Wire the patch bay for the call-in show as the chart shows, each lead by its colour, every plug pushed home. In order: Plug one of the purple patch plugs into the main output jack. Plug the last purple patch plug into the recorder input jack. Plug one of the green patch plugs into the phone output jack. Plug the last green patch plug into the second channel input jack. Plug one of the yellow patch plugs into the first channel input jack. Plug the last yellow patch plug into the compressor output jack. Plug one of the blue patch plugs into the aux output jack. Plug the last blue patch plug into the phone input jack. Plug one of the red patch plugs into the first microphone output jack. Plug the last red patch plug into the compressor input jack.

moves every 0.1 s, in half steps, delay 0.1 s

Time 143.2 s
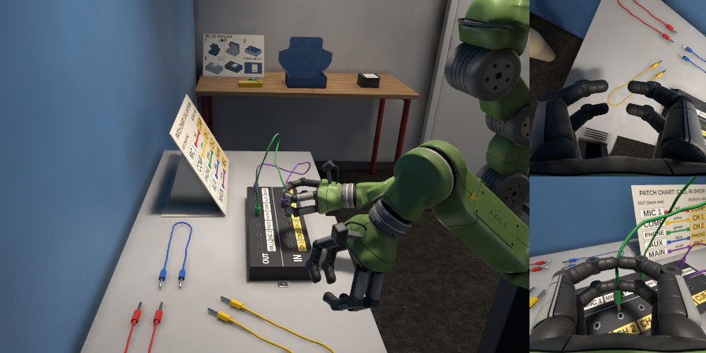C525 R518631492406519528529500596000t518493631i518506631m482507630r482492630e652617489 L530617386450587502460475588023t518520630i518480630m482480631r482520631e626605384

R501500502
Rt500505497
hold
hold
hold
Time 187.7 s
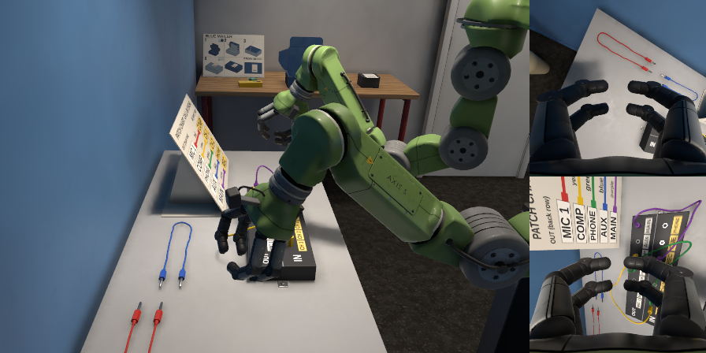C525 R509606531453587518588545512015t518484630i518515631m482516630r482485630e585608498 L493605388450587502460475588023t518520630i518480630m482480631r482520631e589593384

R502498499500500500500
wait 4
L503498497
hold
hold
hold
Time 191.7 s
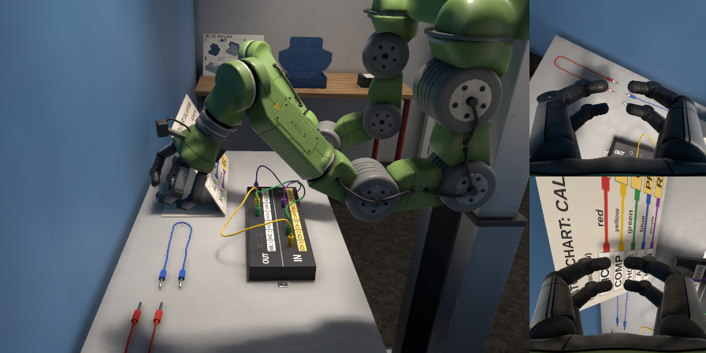C525 R468610560455588514589544510015t518484630i518515631m482516630r482485630e549610538 L459594420442581494461479590023t518520630i518480630m482480631r482520631e555593429

R486522400488498483500e493490483 L537492403487494500500e512510477
R486520400490498476500 L537500405487494493500
R487520399491498471500 L537506405488494489500
R489520399490500468500 L537514405491496484500
R490520400491500465500 L536522407492496481500
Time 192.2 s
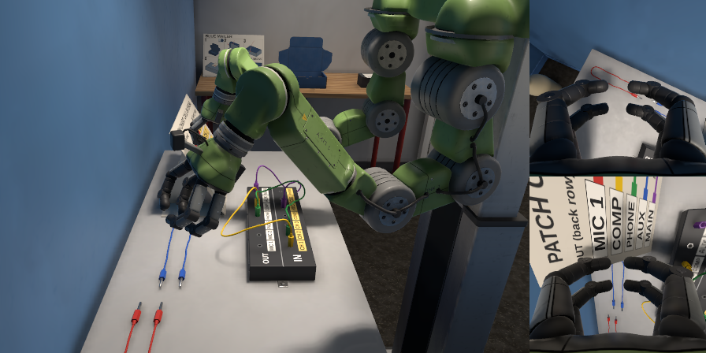C525 R465616535468595507595531508015t518484630i518515631m482516630r482485630e544602529 L468592397443580484458488590023t518520630i518480630m482480631r482520631e559594423

R489518399494500466500 L532536421493496483500
R489520399493500471500 L525546438493496485500e497516482
R490522400493500479500 L517544459
R488524401 L510534478499498496500
R491528402497500497500 L506518494
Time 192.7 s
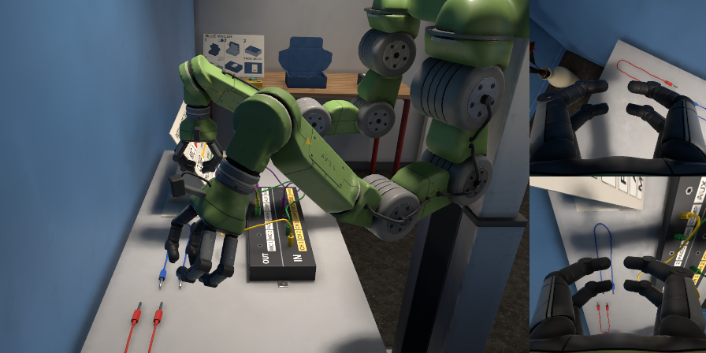C525 R462622505499600501600501506015t518484630i518515631m482516630r482485630e533587520 L476603375455586477454500589023t518520630i518480630m482480631r482520631e559596417

R491534404
R491544411
R491556417
R490570428
R491578438
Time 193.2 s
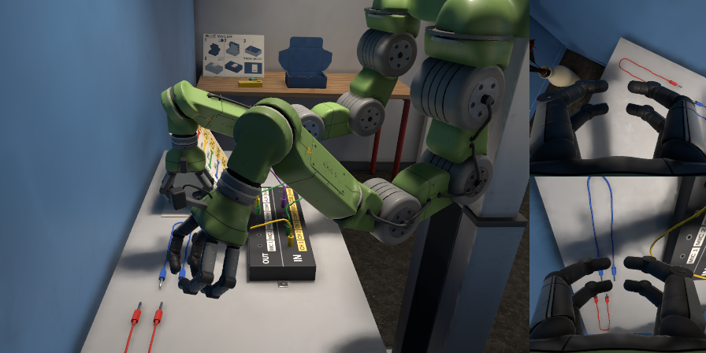C525 R459633480501600501600499506015t518484630i518515631m482516630r482485630e527590508 L477605374456587477454500589023t518520630i518480630m482480631r482520631e559597417

R495582456
R497578471
R500562487
R501542496
R500522500
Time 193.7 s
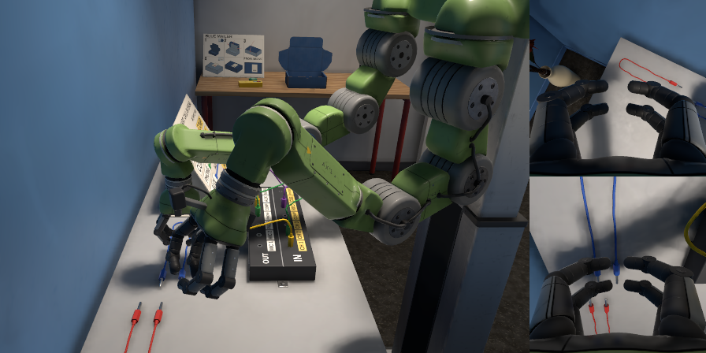C525 R457652468501600500600499506015t518484630i518515631m482516630r482485630e526595502 L476605374456587477454500589023t518520630i518480630m482480631r482520631e559597417

hold
hold
R501500504501500502500
hold
hold
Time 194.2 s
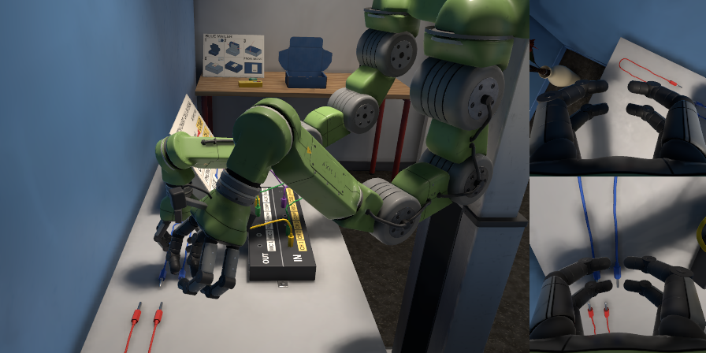C525 R457655468500600500600500506015t518484630i518515631m482516630r482485630e526597502 L476605374456587477454500589023t518520630i518480630m482480631r482520631e559597417

hold
hold
R501498504 L501498504
R502498506 L502496506
R502498506
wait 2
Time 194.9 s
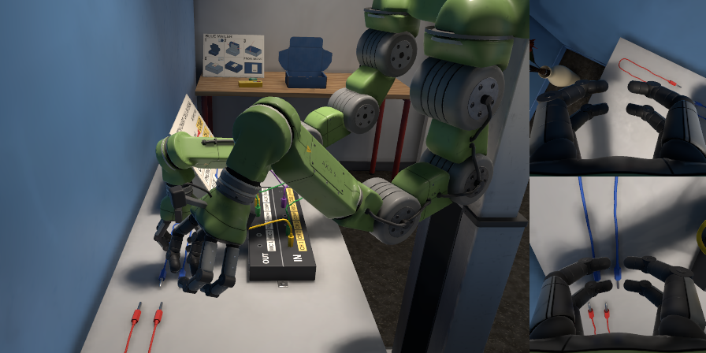C525 R457655468500600500600500506015t518484630i518515631m482516630r482485630e526597503 L476605374456587477454500589023t518520630i518480630m482480631r482520631e559597418

R501518504
R501538504
R501552504
R501554504498498501500
R501544504
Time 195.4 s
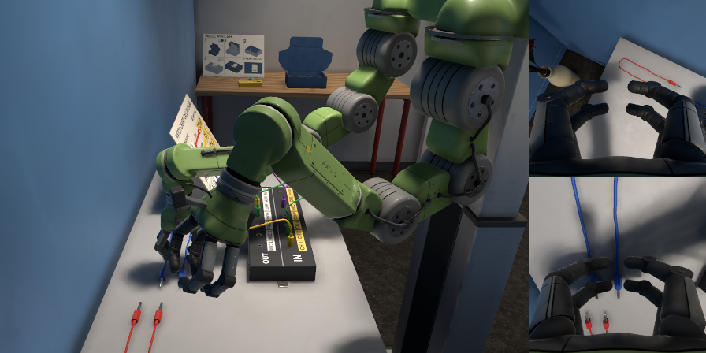C525 R457664469500600501600500506015t518484630i518515631m482516630r482485630e526598503 L476605374456587477454500589023t518520630i518480630m482480631r482520631e559597417

R501530504
R503518501
R503510501
hold
hold
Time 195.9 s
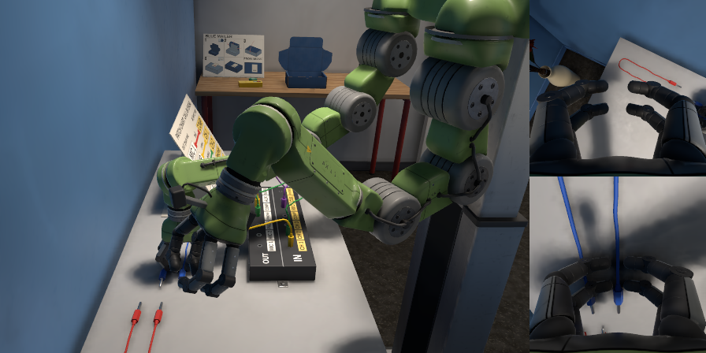C525 R456671469500600500600500507015t518484630i518515631m482516630r482485630e526600503 L476605374456587477454500589023t518520630i518480630m482480631r482520631e559597417

hold
Rt500505500i500495500m500495500r500505500
hold
Ri500495500m500495500r500505500
Rt500503500i500495500m500495500r500505500
Rt500503500i500495500m500495500r500505500
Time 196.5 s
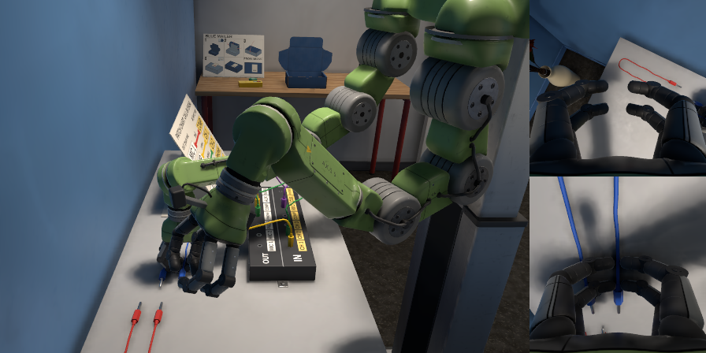C525 R456671469500600500600500507006t518489630i518511631m482511630r482489631e526600503 L476605374456587477454500589023t518520630i518480630m482480631r482520631e559597417

Rt500503500i500495500m500499500r500501500
Rt500504500i500495500m500501500r500500499
Rt500504500i500494499
Rt500505499i500494499
Rt500502498i500495497m500496498r500504498
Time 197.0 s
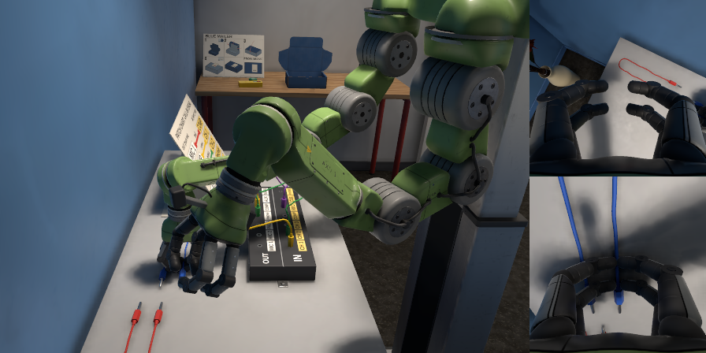C525 R456670469500600500600500507000t518492632i518507632m482511631r482490631e526600503 L476605374456587477454500589023t518520630i518480630m482480631r482520631e559597417

Rt500506495i500489493m500489494r500510495
Rt500510492i500484488m500484490r500515491
R503496501t500511492i500483488m500484490r500515491
R503488501t500508495i500488492m500489494r500511494
R503474501t500505497i500492495m500493497r500507497
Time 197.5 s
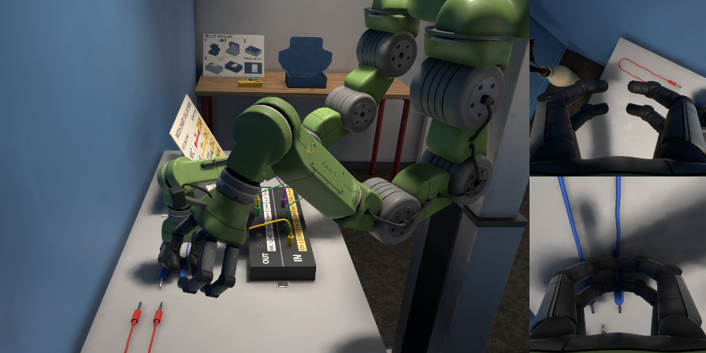C525 R456670469500600500600500507000t518493631i518506631m482508630r482492630e526600503 L476605374456587477454500589023t518520630i518480630m482480631r482520631e559597417

R503464501 L503498503
R501456504m500493496
R501454504i500491495
R501462502i500490494m500492495
R503482501i500491495m500493496
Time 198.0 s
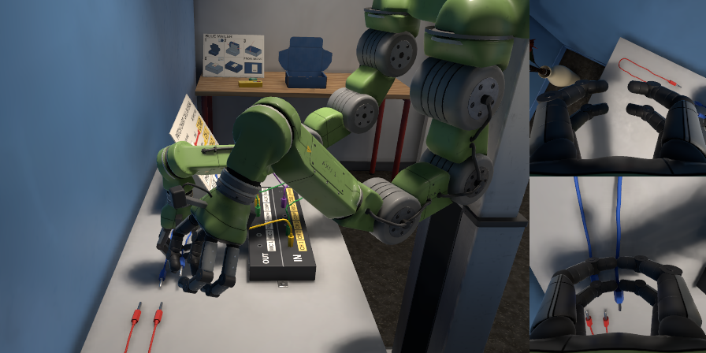C525 R456660469499600500600501507000t518492631i518506631m482509631r482491631e526599503 L476605374456587477454500589023t518520630i518480630m482480631r482520631e559597418

R503494501
hold
hold
R504474507505498503500
R508446512509494508500
R510418518515490514500i500490494m500492495
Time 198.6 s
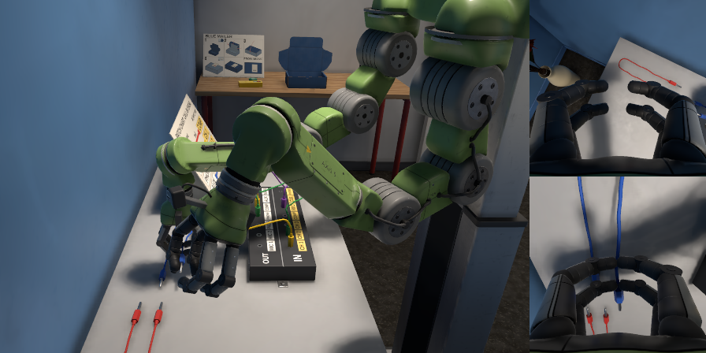C525 R457658469499600501600501508000t518492631i518506631m482509631r482491631e527598503 L476605374456587477454500589023t518520630i518480630m482480631r482520631e559597418

R514402525522486516500t500507495i500489493m500490494r500510494
R516394533527484519500t500508495i500487492m500489493r500511493
R521398540529484520500t500509494i500486491m500488492r500512492
R528406550532482522500t500510493i500485490m500486491r500514491
R534414561536482520500t500511493i500483489m500485491r500515491
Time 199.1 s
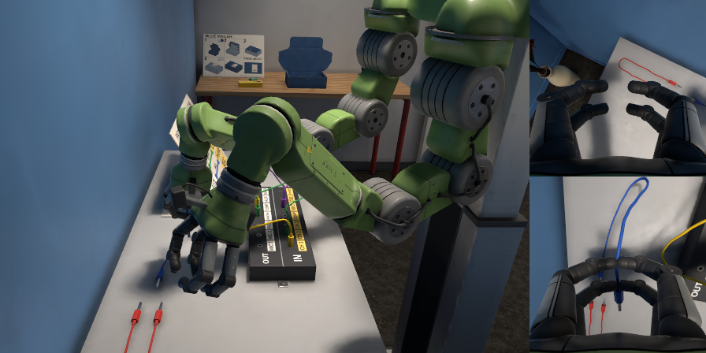C525 R460633476482597518597514521000t518492631i518506631m482508630r482492630e534597502 L476605374456587477454500589023t518520630i518480630m482480631r482520631e559597418

R542426573539482519500
R546438582542482520500t500510494i500485490m500487492r500514492
R550456587544480520500t500507495i500489493m500491494r500510494
R554470592546482519500t500504497i500493496m500495497r500506497
R557482595548484519500
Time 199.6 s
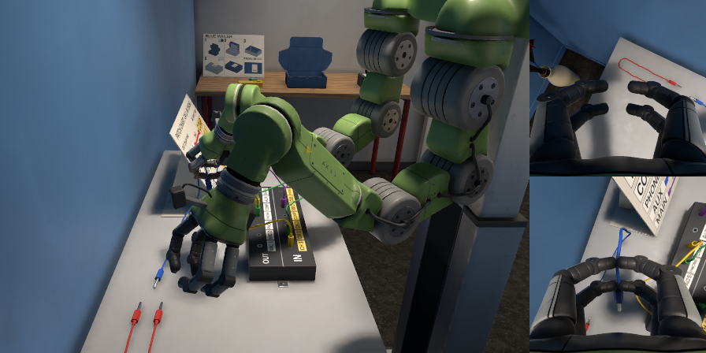C525 R469615496459580543587521544000t518492631i518506631m482508630r482492630e549605507 L476605374456587477454500589023t518520630i518480630m482480631r482520631e559597418

R557490597548486519500
R558494599547488517500
R560494599547490517500
R560498599547490515500
R559504597544492514500
